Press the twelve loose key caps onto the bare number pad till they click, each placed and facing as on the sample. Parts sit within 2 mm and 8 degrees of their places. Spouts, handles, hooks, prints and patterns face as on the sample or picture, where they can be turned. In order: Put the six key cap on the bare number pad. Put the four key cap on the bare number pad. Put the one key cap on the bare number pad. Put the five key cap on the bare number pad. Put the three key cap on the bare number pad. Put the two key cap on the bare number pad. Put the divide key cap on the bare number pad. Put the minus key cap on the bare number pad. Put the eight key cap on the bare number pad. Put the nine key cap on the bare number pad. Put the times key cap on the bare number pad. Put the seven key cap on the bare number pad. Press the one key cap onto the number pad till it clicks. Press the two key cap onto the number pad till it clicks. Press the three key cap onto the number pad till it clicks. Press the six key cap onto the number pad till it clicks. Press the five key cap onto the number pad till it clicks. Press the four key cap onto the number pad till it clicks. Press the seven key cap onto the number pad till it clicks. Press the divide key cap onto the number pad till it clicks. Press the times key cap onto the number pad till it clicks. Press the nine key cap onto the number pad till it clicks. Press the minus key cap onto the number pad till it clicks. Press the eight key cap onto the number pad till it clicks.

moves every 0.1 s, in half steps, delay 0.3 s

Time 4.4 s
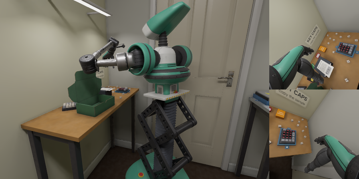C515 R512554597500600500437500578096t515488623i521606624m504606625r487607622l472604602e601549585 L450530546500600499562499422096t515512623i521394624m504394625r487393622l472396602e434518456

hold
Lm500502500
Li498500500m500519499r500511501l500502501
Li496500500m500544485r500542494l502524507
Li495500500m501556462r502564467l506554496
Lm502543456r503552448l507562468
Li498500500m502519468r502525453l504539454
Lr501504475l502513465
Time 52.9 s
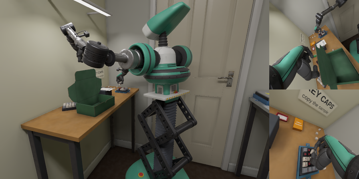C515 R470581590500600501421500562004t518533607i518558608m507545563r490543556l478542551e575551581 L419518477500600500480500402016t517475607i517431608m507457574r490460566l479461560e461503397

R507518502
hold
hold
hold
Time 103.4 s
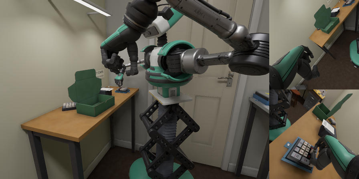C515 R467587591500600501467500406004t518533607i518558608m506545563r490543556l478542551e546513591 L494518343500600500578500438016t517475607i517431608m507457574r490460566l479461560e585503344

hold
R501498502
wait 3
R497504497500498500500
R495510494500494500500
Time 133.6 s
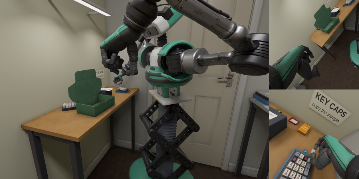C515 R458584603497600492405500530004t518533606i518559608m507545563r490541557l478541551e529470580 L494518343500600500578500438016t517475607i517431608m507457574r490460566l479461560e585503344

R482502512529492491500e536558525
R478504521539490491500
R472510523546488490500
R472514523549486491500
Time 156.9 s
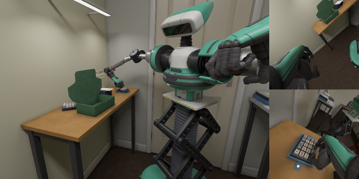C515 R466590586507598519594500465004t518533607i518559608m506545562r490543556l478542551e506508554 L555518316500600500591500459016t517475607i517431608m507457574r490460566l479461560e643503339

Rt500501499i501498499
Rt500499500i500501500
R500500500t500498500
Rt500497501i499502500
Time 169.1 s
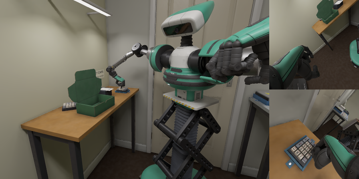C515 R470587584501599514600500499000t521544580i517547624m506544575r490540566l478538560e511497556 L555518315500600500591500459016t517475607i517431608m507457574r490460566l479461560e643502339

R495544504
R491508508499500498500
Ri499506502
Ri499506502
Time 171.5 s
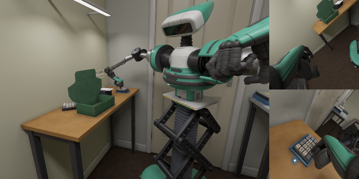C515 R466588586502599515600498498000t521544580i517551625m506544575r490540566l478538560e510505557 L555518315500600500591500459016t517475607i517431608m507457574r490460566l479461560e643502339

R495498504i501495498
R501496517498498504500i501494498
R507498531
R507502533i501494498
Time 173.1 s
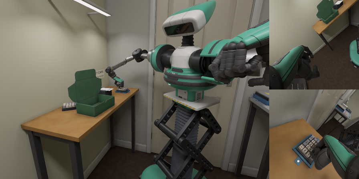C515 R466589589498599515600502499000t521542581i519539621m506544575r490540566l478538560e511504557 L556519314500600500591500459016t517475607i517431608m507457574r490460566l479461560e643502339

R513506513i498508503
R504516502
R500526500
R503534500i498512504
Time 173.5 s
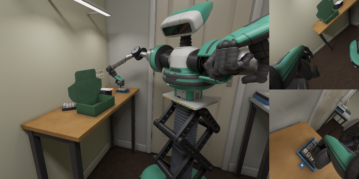C515 R468587595498599514600502499000t521544580i518543623m506544575r490540566l478538560e511503557 L555518316500600500591500459016t517475607i517431608m507457574r490460566l479461560e643502339

R503542500i497514505
R504546502i497515505
Ri496518506
R498522501i497518506
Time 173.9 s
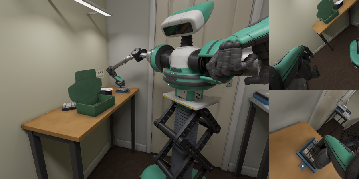C515 R468589595499599515600502499000t521544580i519540621m506544575r490540566l478538560e511507558 L556518315500600500591500459016t517475607i517431608m507457574r490460566l479461560e643502339

R498496501i496523507
R499488508i496524506
R499490514i496522505
R500496518i497519504e497528503
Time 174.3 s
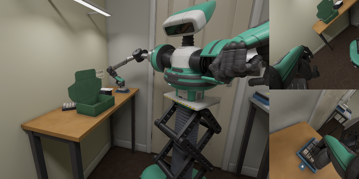C515 R468588595498599515600502499000t521543581i518541622m506544575r490540566l478538560e511504557 L556519315500600500591500459016t517475607i517431608m507457574r490460566l479461560e643502339

R499498521e493532498 Le500498500
R496500527e485522491 Le500496500
R492506522e483516488
R492512512i499504500
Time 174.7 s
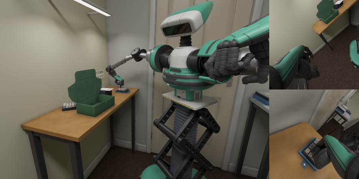C515 R466587597499599514600502499000t521544580i516555626m506544575r490540566l478538560e510507557 L555518315500600500591500459016t517475607i517431608m507457574r490460566l479461560e643502339

R494518502i499501500
R497528503i500498500
R497540503i500497499
R496552501i500495499
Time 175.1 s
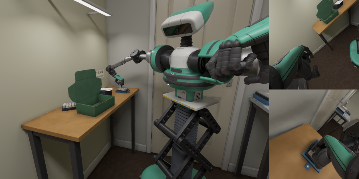C515 R466586601500599514600500499000t521544580i515563628m506544575r490540566l478538560e507509555 L555518315500600500591500459016t517475607i517431608m507457574r490460566l479461560e643503339

R494562502i501493499
R492512509499500498500i501493499
Ri501494498
Ri501492498
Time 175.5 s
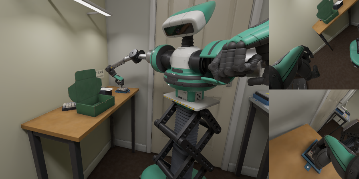C515 R467586601502599516600498498000t521544580i515559627m506544575r490540566l478538560e504510552 L557519314499600500591501459016t517475607i517431608m507457574r490460566l479461560e643503339

Ri501493498
hold
Ri501492498
R494496505501500504500i501494498
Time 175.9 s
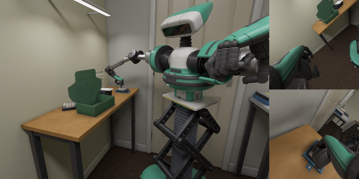C515 R465587602504599515600497498000t521544580i516555627m506544575r490540566l478538560e504509553 L555518316500600500591500459016t517475607i517431608m507457574r490460566l479461560e643503339

R494488502501500507500i501494498
R490490482499500508500e525484518 Le500500500
R488494460498498504500i501494498e512478505
R489500462498498501500i501494498
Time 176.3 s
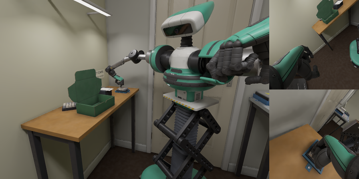C515 R466587602502599516600499498000t521544580i517551625m506544575r490540566l478538560e507509555 L555518315500600500591500459016t517475607i517431608m507457574r490460566l479461560e643503339

R495506478i500498499
R498516494i500502501
R498522501i500502501
R500528503
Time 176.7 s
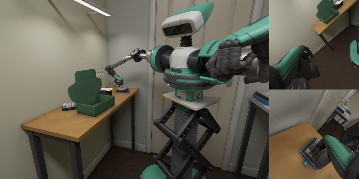C515 R464586596499599515600501499000t521544580i518545623m506544575r490540566l478538560e508506556 L555518315500600500591500459016t517475607i517431608m507457574r490460566l479461560e643503339

R500538503
R497542503i499504502
hold
R494522505
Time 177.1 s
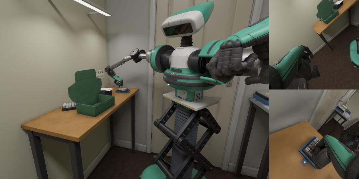C515 R465588596499599515600501499000t521543580i518542622m506544575r490540566l478538560e506508554 L556518315499600500591501459016t517475607i517431608m507457574r490460566l479461560e643502339

R495500504i498507503
R496488495i499506502e515484509
R494488477i499507502
R495492468i499506502
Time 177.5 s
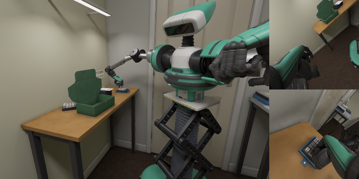C515 R464588596499599515600502499000t521543581i518543623m506544575r490540566l478538560e507507555 L556519315500600500591500459016t517475607i517431608m507457574r490460566l479461560e643503339

R498502476i500501500
R498510491i500498499
R498520501i501496499
R498526504i500501501
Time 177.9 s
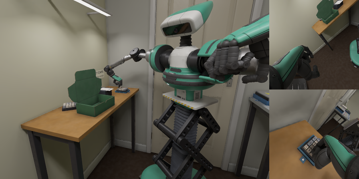C515 R463586592499599514600501499000t521544580i517552626m506544575r490540566l478538560e507505555 L555518316500600500591500459016t517475607i517431608m507457574r490460566l479461560e643502339

R500538503
R498544504i500499500
R497544505i500501500
R492510509499500498500
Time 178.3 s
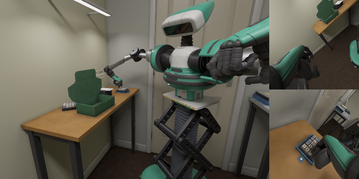C515 R463587591499599515600501499000t521544580i517547624m506544575r490540566l478538560e506506554 L556518315500600500591500459016t517475607i517431608m507457574r490460566l479461560e643502339

R489512509i499504501
Ri499503501
Ri499504502
Ri499504501
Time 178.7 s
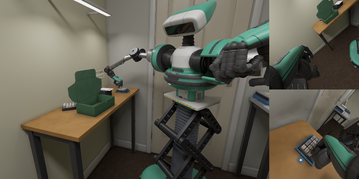C515 R463587591500599516600500499000t521544580i518546624m506544575r490540566l478538560e505506553 L556519315500600500591500459016t517475607i517431608m507457574r490460566l479461560e643502339

R501514504i500502501
R498510504i500502501
R500508503
R500508503
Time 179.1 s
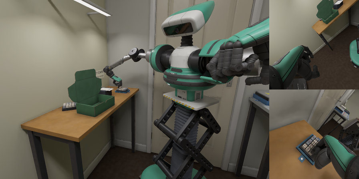C515 R462587591500599516600500499000t521544580i517547624m506544575r490540566l478538560e505506553 L556518315500600500591500459016t517475607i517431608m507457574r490460566l479461560e643502339

R501504504i499502501
R501498504
R500488503
R500468500e509484505
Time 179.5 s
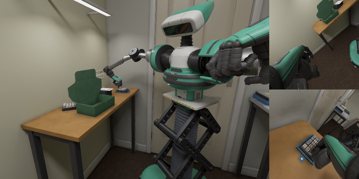C515 R462587591500599516600500499000t521544580i518547624m506544575r490540566l478538560e505506553 L555518315500600500591500459016t517475607i517431608m507457574r490460566l479461560e643502339

R498450494i500499500e510464500
R492446478498500501500
R487452462
R484472459497500500500
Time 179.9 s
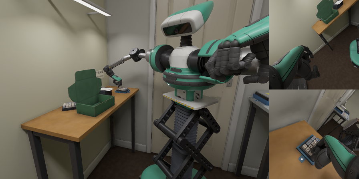C515 R462583592500599515600500499000t521544580i517549625m506544575r490540566l478538560e507502554 L555518316500600500591500459016t517475607i517431608m507457574r490460566l479461560e643502339

R486488470
R492500484
hold
hold
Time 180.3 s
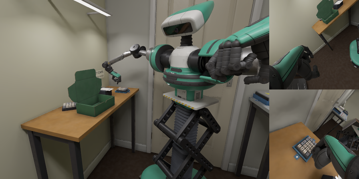C515 R459575585500599514600501499000t521544580i517547624m506544575r490540566l478538560e507497553 L555518315500600500591500459016t517475607i517431608m507457574r490460566l479461560e643502339

hold
hold
hold
R501500502
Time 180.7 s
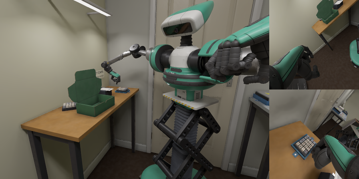C515 R459576584500599514600500499000t521544580i517547624m506544575r490540566l478538560e507497553 L555518316500600500591500459016t517475607i517431608m507457574r490460566l479461560e643502339

hold
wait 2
R509500505
R520502515
R537512529
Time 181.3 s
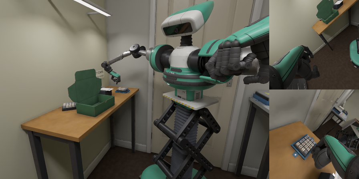C515 R459576584500599514600500499000t521544580i517547624m506544575r490540566l478538560e507497553 L555518316500600500591500459016t517475607i517431608m507457574r490460566l479461560e643502339

R547522539
R537528529
R517526514
R505518503
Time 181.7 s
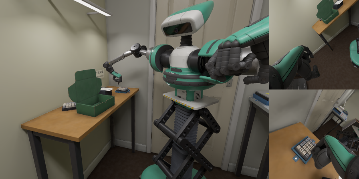C515 R465578589500599514600501499000t521544580i517547624m506544575r490540566l478538560e510496555 L555518316500600500591500459016t517475607i517431608m507457574r490460566l479461560e643502339

hold
hold
hold
hold
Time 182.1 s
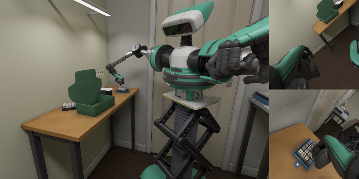C515 R468582591500599514600500499000t521544580i517547624m506544575r490540566l478538560e511497556 L555518316500600500591500459016t517475607i517431608m507457574r490460566l479461560e643502339

R495502497
R489508496
R492516496
R497520500
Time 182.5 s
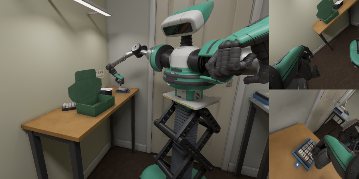C515 R468582591500599514600500499000t521544580i517547624m506544575r490540566l478538560e511497556 L555518316500600500591500459016t517475607i517431608m507457574r490460566l479461560e643502339

R500518500
R500516500
R500518500
R500524500
